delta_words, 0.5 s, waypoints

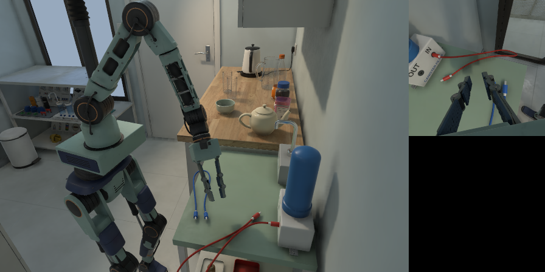R 16 613 659, 22 78 -59, -93 0 -36, 30. Camera 716, -2 50 86, 100 4 0

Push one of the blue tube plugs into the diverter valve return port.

R left 38 down 25 away 20 tipnear 3 cw 15
